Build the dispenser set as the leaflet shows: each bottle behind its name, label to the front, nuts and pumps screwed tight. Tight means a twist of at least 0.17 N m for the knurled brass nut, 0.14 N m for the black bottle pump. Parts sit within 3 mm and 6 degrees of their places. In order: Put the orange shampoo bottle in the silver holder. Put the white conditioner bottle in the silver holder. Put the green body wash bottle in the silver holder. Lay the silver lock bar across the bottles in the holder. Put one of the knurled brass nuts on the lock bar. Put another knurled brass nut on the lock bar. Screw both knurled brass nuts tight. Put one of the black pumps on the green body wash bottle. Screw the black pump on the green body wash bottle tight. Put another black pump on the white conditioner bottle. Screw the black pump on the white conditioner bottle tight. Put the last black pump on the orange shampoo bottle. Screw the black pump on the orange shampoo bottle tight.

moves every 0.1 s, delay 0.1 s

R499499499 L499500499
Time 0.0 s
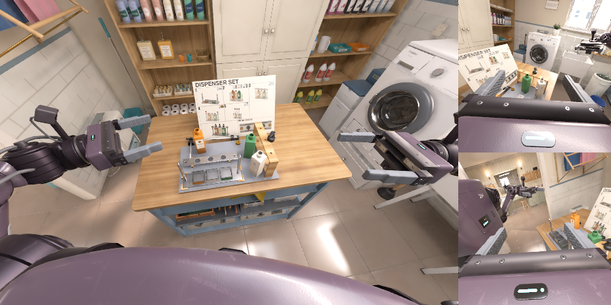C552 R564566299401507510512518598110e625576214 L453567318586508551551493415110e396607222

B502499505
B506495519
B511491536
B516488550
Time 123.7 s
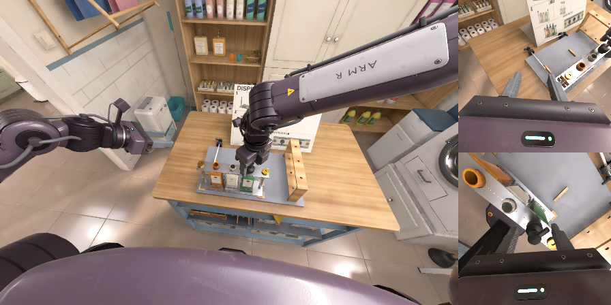C552 R517617321500600500568500573062e568503283 L446598339556564552568500426050e370566238

R501500498500443500500e500503502
R501500498500443500500e498501501
R501499499500443500463e496499500
R501499499500443500500e498501501
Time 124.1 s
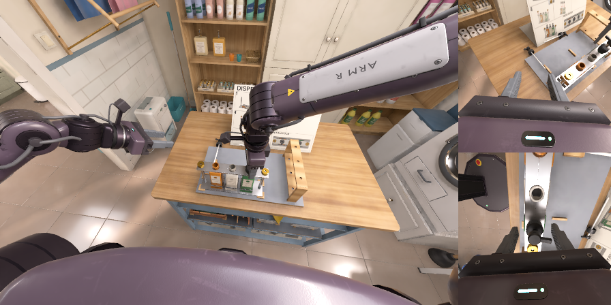C552 R517618321500600500486500599062e568504283 L446598339556564552568500426050e370566238

R501499499500446500500
R501499499500467500500e496499500
R501499498500489500500
hold
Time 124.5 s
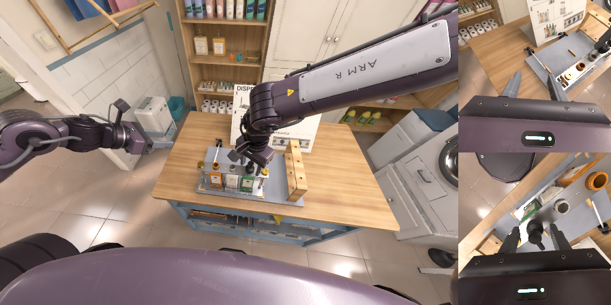C552 R517617321500600500424500565049e567503282 L446598339556564552568500426050e370566238

R501500499
hold
hold
R501500499500522500500
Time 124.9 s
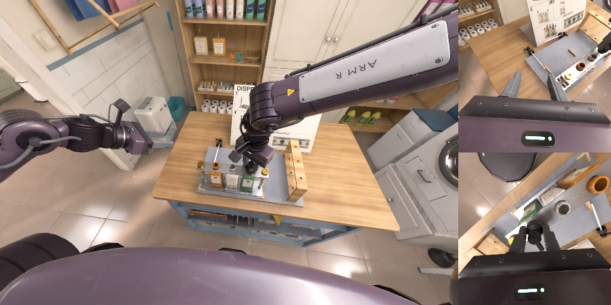C552 R517617321500600500423500564031e568503282 L446598339556564552568500426050e370566238

R501500499500544500500
R501500499500551500500
R501500499501552500500
R501500498501552500500
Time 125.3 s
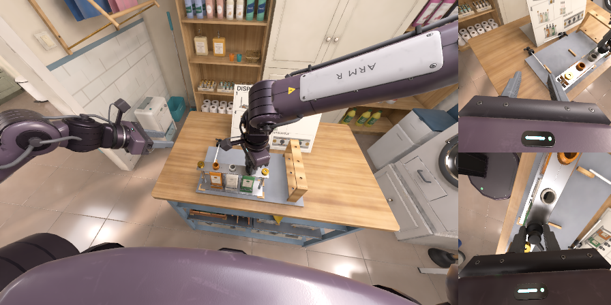C552 R517617321500600499476501597031e571507285 L446598339556564552568500426050e370566238

R501500499501551500500e507512506
R501500499501551500500
R501500499501551500500
R501500500501551500500
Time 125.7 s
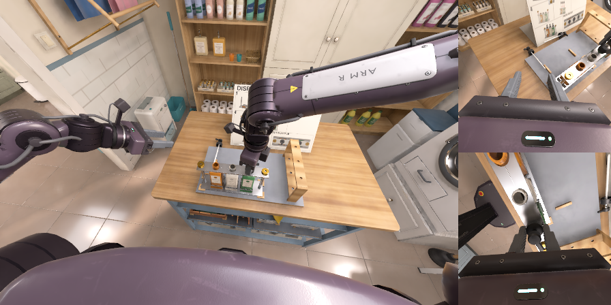C552 R517617321500600499552501585031e575512287 L446598339556564552568500426050e370566238

R502500500501552500500e504511505
R502500499501552500500
R501500498501551499500
R501500499500551499500
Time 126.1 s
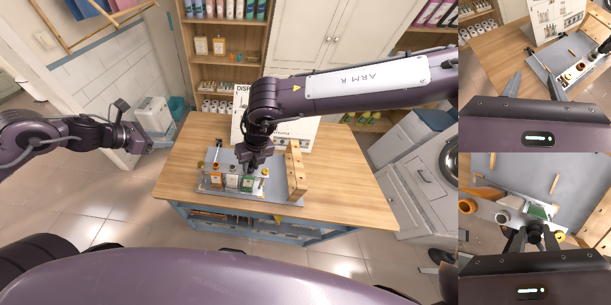C552 R517618321499600500598501522031e579518289 L446598339556564552568500426050e370566238

R502500499500551500500e502511505
R502500498500553500500
R502501498500551499500e498506503
R502500499500532499500
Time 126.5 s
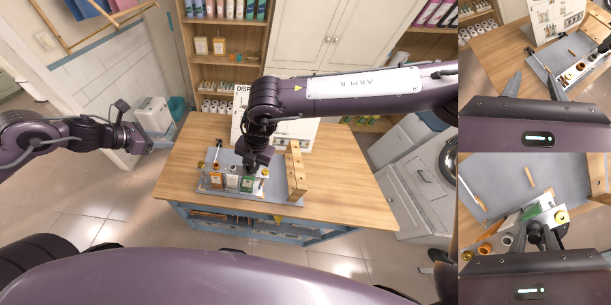C552 R517618321499600500584501446031e582523291 L446599339556564552568500426050e370566238

R501500498500511499500
hold
hold
R501500498500501500513
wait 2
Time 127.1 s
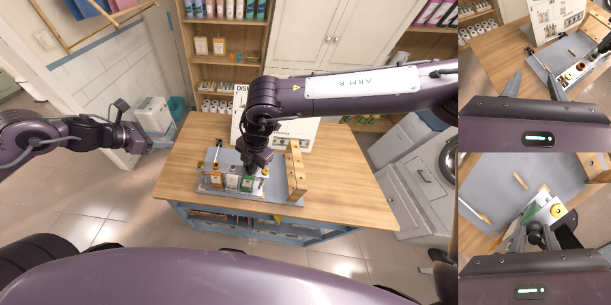C552 R517618321500600501573500431031e581523291 L446598339556564552568500426050e370566238

hold
hold
hold
R501498499 L501500499500500500472
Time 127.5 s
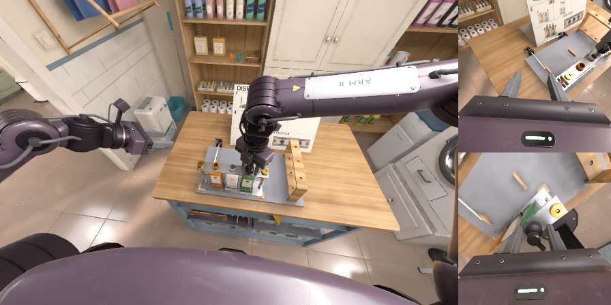C552 R517618321500600500572500431044e581523291 L446598339556564552568500426050e370566238

R501494499 L505505502498499501500
R501488499 L510511505495496502500e497478521
R502479499500499501500e499480491 L518521511491493504500e498464539
R506472499501497501500e501474486 L525531516488490505500
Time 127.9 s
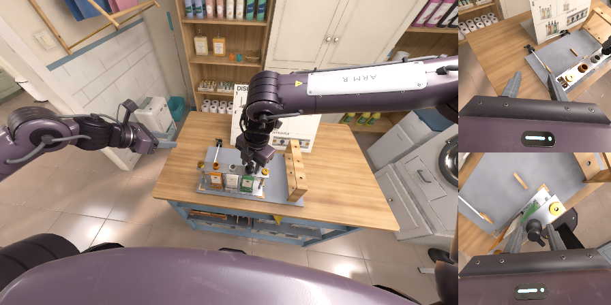C552 R517614321500600500572500431044e581522291 L449603341553569550571497430047e370561242

R517471499504492503500e519481480 L530536518486487506500
R529475498508487504506 L530537519485486507500e529462577
R541479498512482505500 L532538519486486508500e540473576
R549483497514477506500 L532538518487485508500e549483571
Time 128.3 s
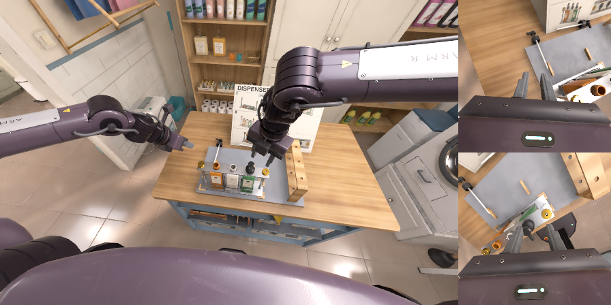C552 R526602320495599509582509443044e591513281 L461619350537583542583491446022e377542271

R551487496516475504500 L531537519488484508500e558490565
R551492496517476503500 L530537519489484509500
R551495496517477502500 L528536518491485509500
R551497496518477500500 L526533517492486508500
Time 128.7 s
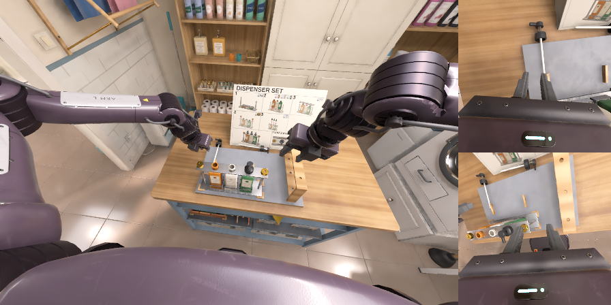C552 R548597320481594529595525481050e616519257 L474636359516593532595494469022e400538300

R551499496519478499500 L519523512494489506500
R551499496520478498500 L511514506497493504500
R549499496521479497500 L503506502
R549499496522480496500 L499501500500499500500
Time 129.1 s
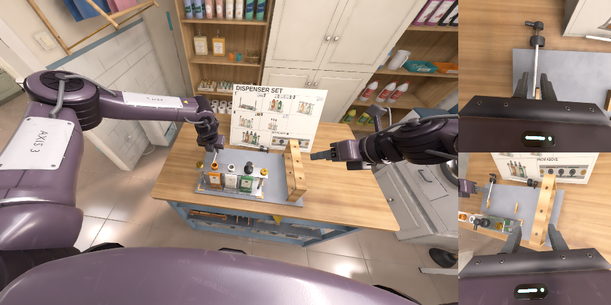C552 R571597319469582548595523522050e629546226 L481646363504597526599500483022e420544311

R547499497521482494500
R544499498520485494500
R533499498515489495500
R520499499510493497500
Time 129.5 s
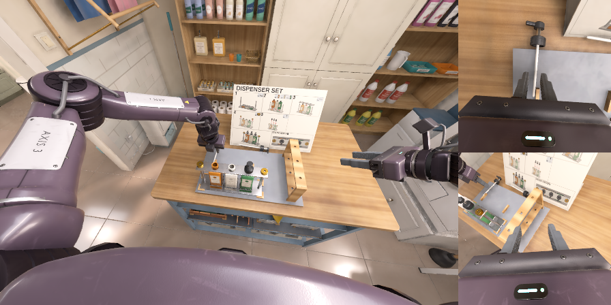C552 R592597318460567562587505549050e625568204 L481646364504597526599500484022e421544312

R508499499505497498500
R501499499
hold
hold
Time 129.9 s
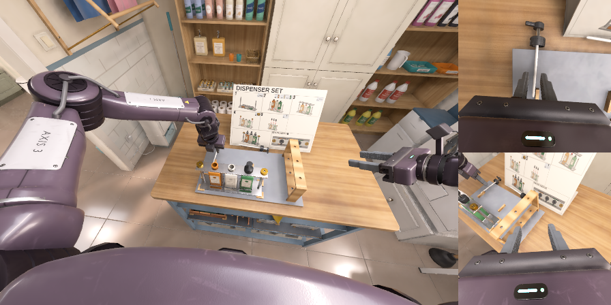C552 R596597318459564565585500553050e623570200 L481646364504597526599500483022e421544312

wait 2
R498499499
R497499499 L498499500
R497499499
hold
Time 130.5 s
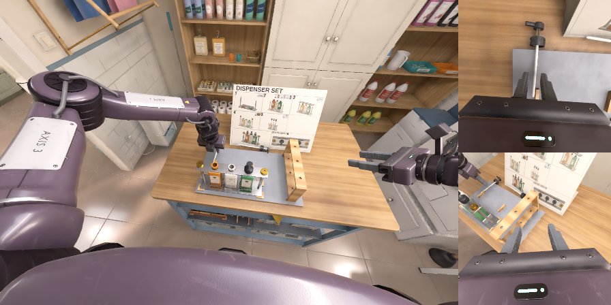C552 R595597318459564565585500553050e623570201 L481646364504597526599500483022e421544312

hold
hold
L499502499
L500504499500500499500
L500508499500500498500
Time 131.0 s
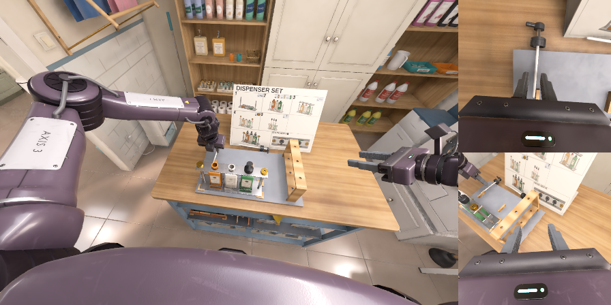C552 R595597318459564565585500553050e623570201 L481647364504597526599500483022e421544312

L500511499499499498500
L499512499
L500510500500500499500
L499508500
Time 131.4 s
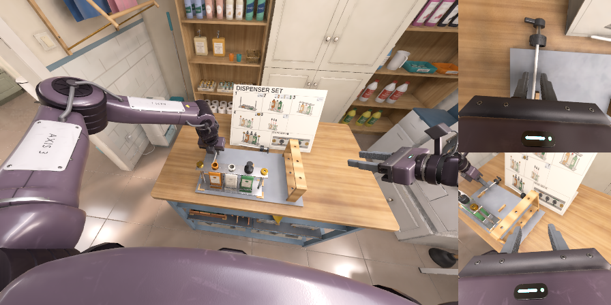C552 R595597318459564565585500553050e623570201 L482651364506597525599498484022e422547312

L499504500
hold
L499500499
L498500499500500500478
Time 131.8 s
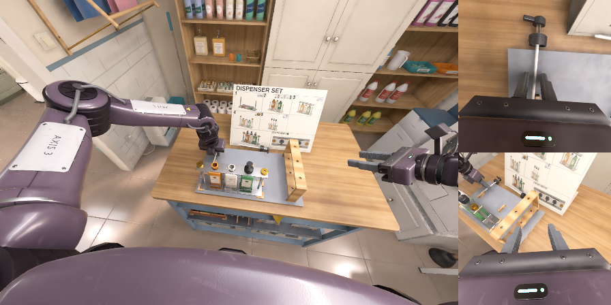C552 R595597318459564565585500553050e623570201 L482654365507597525599497484022e422549313

hold
L499499499
hold
hold
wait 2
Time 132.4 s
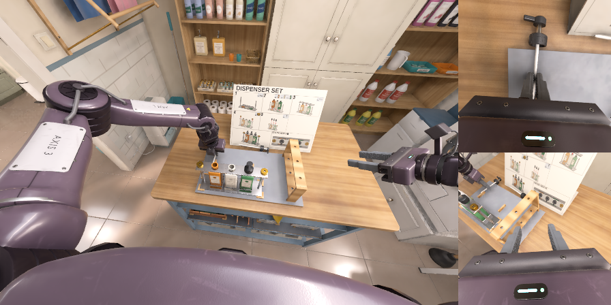C552 R595597318459564565585500553050e623570200 L482654365507597525599497484005e422549313

hold
L499496499501500500500
R497498499499500501497 L499490499501501500500
R492497499497503505500 L499482496500505500500
R486495499493508510500 L500475492500510499500
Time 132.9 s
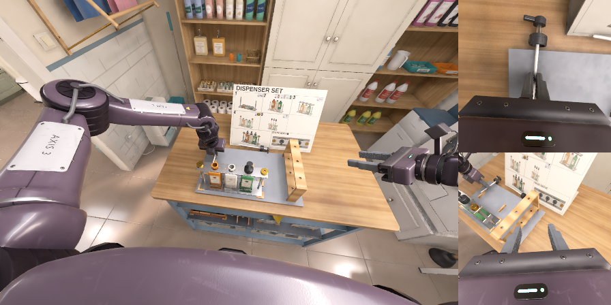C552 R595597318459564564585501553050e623570201 L482652365507597525599498483005e422548312

R474491499486515518500e505496513 L501470486502517495500e478479489
R462487499480520525500e508492518 L503466481502524492500e469480485
R456485499477524528500e509485520 L504465478504528490500e464486480
R455485499474526530500e510479522 L505465477506529489500
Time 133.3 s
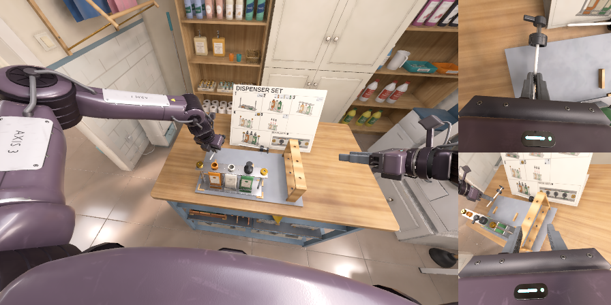C552 R584593318454566560589533531047e625568205 L483639359519595524591493459005e411540308

R454485499472528530500e509477523 L505464476507529488500
R455485499472528529500 L505464476509529488500
R455485500472528528500 L505464476512528488500
R455486499470527528500 L505465476513527488500
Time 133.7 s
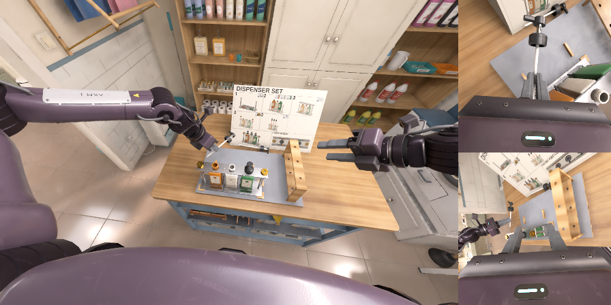C552 R564587319448567553566571474047e629559215 L486624349545587521561487422005e395536296

R455485499469527527500 L505464476515526487500
R455485500469528526500 L505464476517525487500
R454485499468528525500 L504464476518523487500
R455485499467528524500 L504464477519521486500
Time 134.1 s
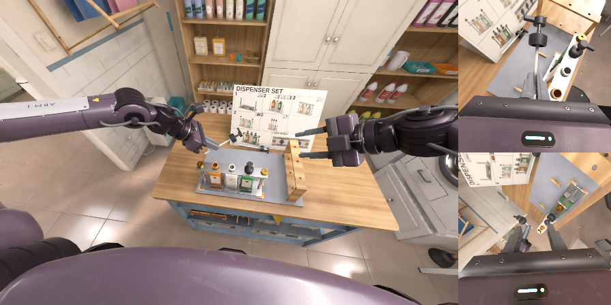C552 R544581319441567544514562423047e630544227 L488608339567572516524500403005e382539282

R455485500467528523500 L505465478520519486500
R456485500466527522500 L504469479519517488500
R458485499467525521500 L503478484514512491500
R462486499469523518500 L502486490509507494500
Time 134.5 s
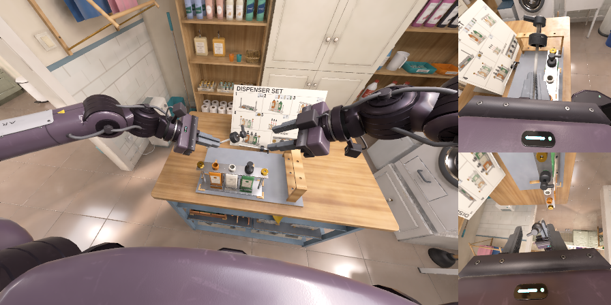C552 R524575319434567535463512408047e626530242 L490593329584552512497527404005e375545269

R472490500477518513500 L502493495
R483494500486511508500
R493496498493505504500 L501499499500500500500
R499498498
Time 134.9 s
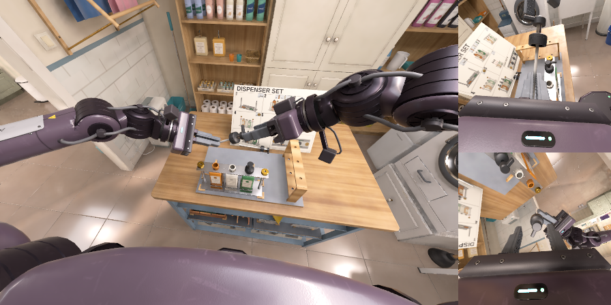C552 R511571319430565530441471424047e621525252 L491589327588547511493535407005e374546266

R501499498500500501500
hold
hold
hold
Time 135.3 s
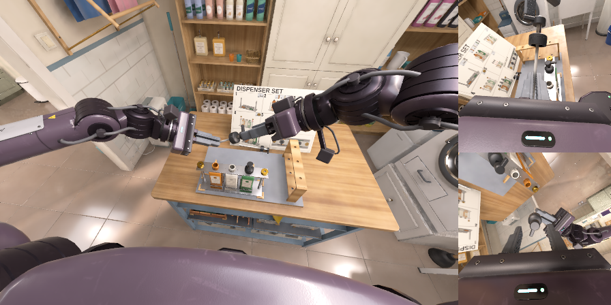C552 R511570319429564529441469426047e621526252 L491589327588547511493535407005e373546267

R501500499
R502500499 L501500498
hold
hold
hold
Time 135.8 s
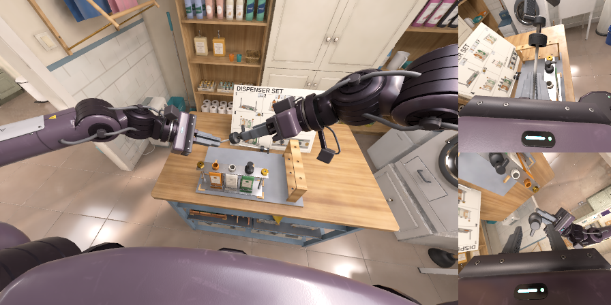C552 R511571319429564529441469426047e621526252 L491589327588547511493535407005e373546267

R498501499501500500500
R495504500502499500500
R491508502502498500500
R487510504
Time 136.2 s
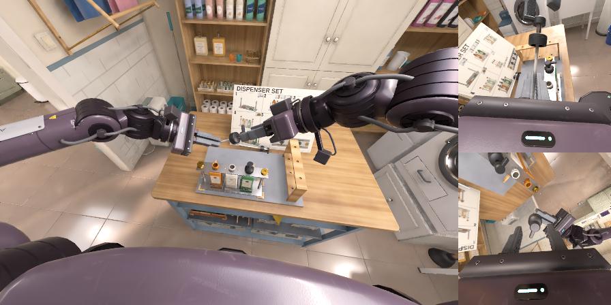C552 R509572319429564530442470424047e621526253 L491589327588547511493535407005e373546267

R485512505501499500500
R485512505e489496517
R490509503e491496512
R494505501
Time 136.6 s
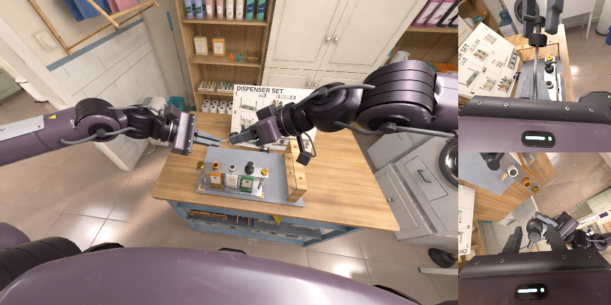C552 R503577322429564529443471423047e617524260 L491589327588547511493535407005e374546266

R498502499
hold
hold
R501499499500500500460
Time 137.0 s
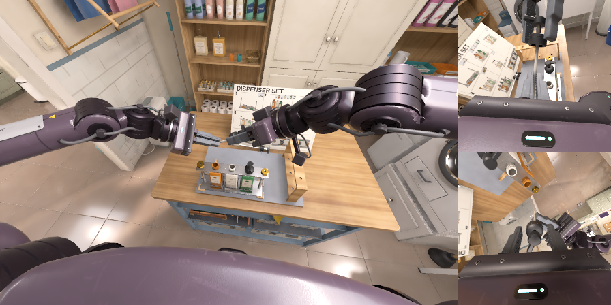C552 R502578322429563529443471423047e616524262 L491589327588547511493535407005e373546266

R500499499500500500460
R500500499500500500460
hold
R501499498500500500466
hold
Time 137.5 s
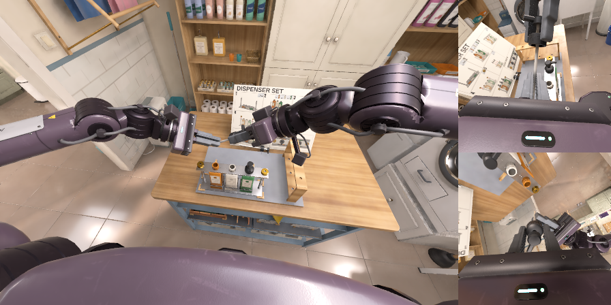C552 R502578322429564529443471423031e616524262 L491589327588547511493535407005e374546266

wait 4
L500499499501500500525
hold
hold
L500500499500500500500
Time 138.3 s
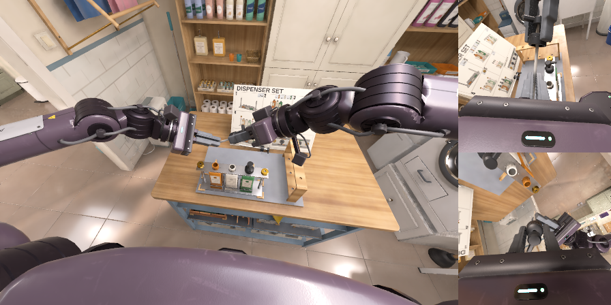C552 R502578322429564530443471423031e616524262 L491589327588547511493536407007e373546266

hold
L501499498
L499498498
L494496498
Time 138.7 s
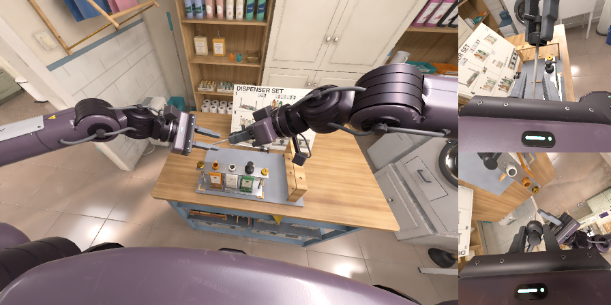C552 R502578322429564529443471424031e616524262 L491589327588547511493535407030e373546266

L487494498500499500500
L479492498499496501500
R500499499502498499500 L473495500497492502520
R500499499505495496500 L470502504494487503500
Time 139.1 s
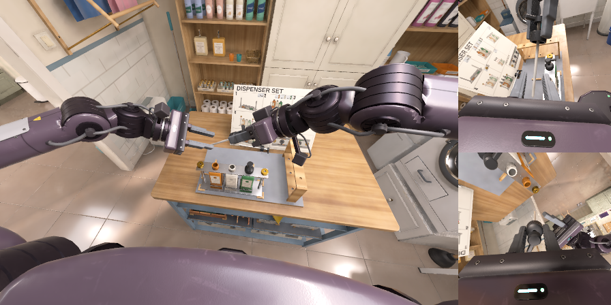C552 R502578322429564529443471423031e616524261 L485587326587547513495535406030e371549260

R500500499509490490500 L469508508492483504500
R500500499515483484500 L469510510492481504500
R500500499518476481500 L469511510491480503500e499512482
R500499499518473479500e478474507 L468512510490479502500e499513484
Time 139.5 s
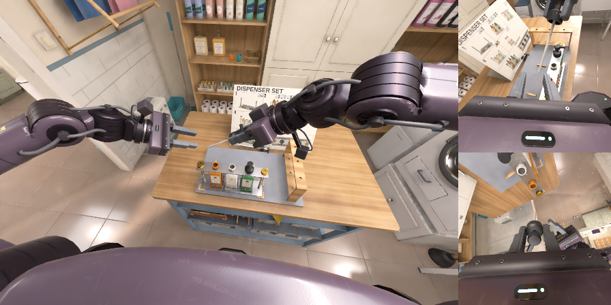C552 R502578322434569528454491412031e612520264 L471590330579554529517525405039e369554249

R500499499518471479500 L468512510490479501500e500511486
R500499499517469480500 L469512509490480501500
R501499500516468480500e472475505 L470511509491481500500
R501499500514468481500 L472510509492481499500
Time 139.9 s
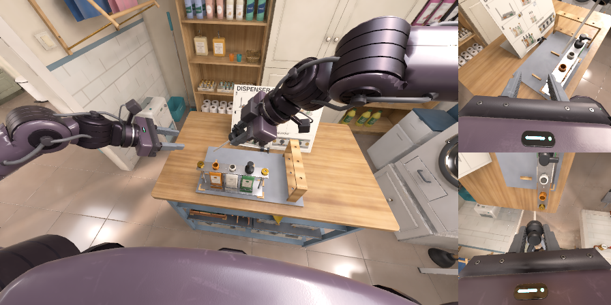C552 R501578322447582521500525403031e603508266 L457595335567561543547511412050e369560242

R500499499513467482500 L477508507493484498500
R501499498512465482500e467477500 L485505504495490499500
R501499499510464482500 L493502501498495500500
R501499499508464483500 L498500500500498500500
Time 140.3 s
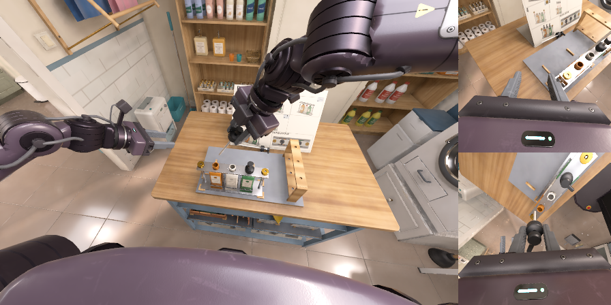C552 R501578323462591515555535425031e589498267 L446599339558564551566501425050e370562238

R501499499506464484500e462482497 L500499499500499500500
R501499499504463485500
R501499499503462486500e465491502
R500499499502461487500
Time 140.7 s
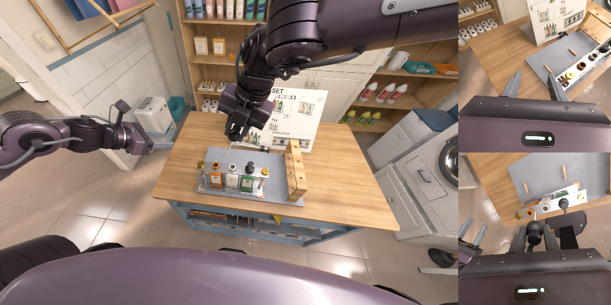C552 R502578323480598508593521471031e573489265 L446599339556564552568500426050e370562237

R501501499500464488500e467497504
R501503498499469489500
R500507498498477493500
R501511499499487496500
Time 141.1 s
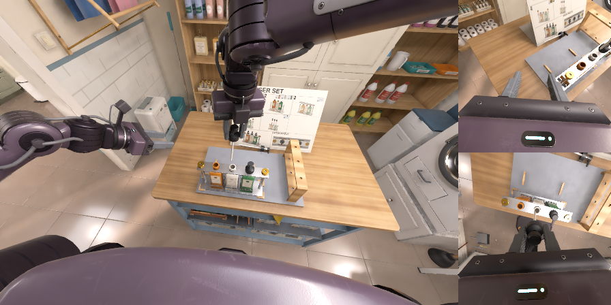C552 R501579323496600502597503525031e559487265 L446599339556564552568500426050e370562237

R502512499500495498500
R502509498500499500500
R502505498
hold
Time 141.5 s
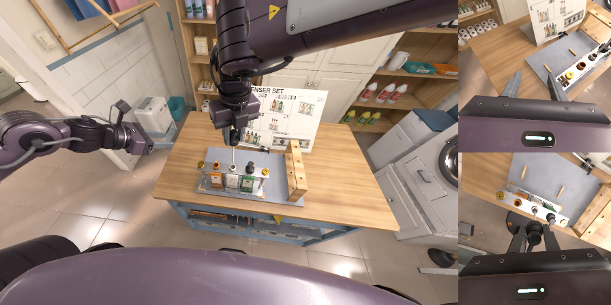C552 R501584323500600500593500537031e556488267 L446599339556564552567500426050e370562237

hold
hold
hold
hold
L502499499
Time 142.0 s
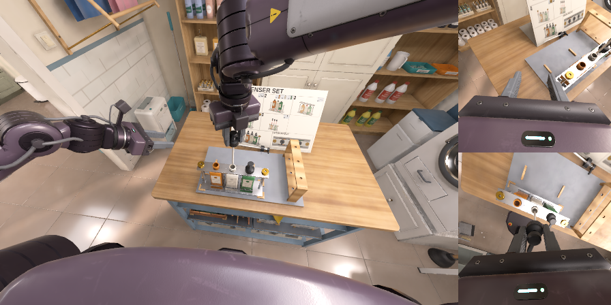C552 R501584323500600500593500537031e556488267 L446599339556564552567500426050e370562237

hold
L502499498
hold
hold
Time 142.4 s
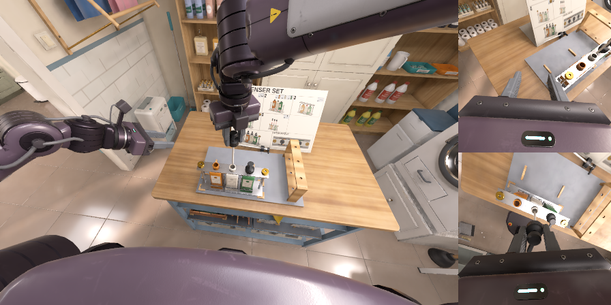C552 R501584323500600500593500537031e556488267 L446599339556564552567500426050e370562238

R501502498500499500500
R501505498500498501500
R501513498
R502522498500499501500 L501499499
R502530498
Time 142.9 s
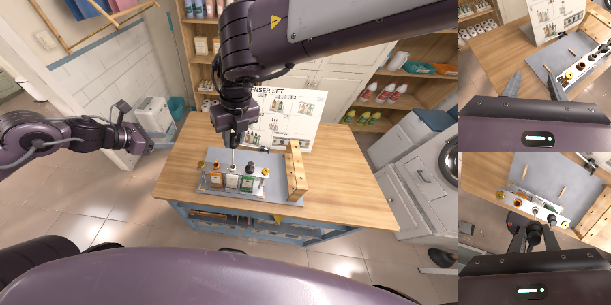C552 R501588323499600500592501538031e556489269 L446599339556564552567500426050e370562238

R501536499
R500539499
R501537498
R501531498
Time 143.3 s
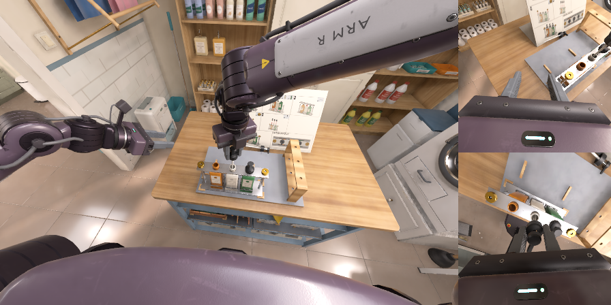C552 R501603323498600499592502539031e555495276 L446599339556564552567500426050e370562238

R501522498
R501512498
R501505498
R501501499
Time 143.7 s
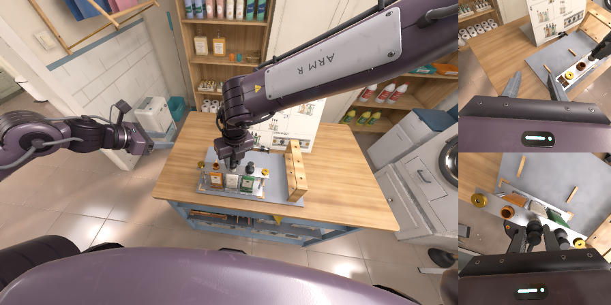C552 R501614322498600500592502539031e554500281 L446599339556564552567500426050e370562237

R501500499
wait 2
R501500499
R502501498500499500500
R502502498
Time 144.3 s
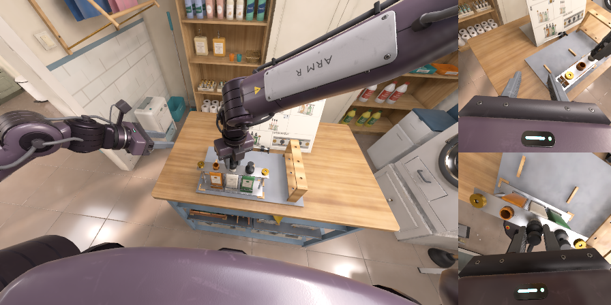C552 R501615322498600500592502539031e554501282 L446599339556564552567500426050e370562237

R501503498
R501504499
R501505499
R501504499
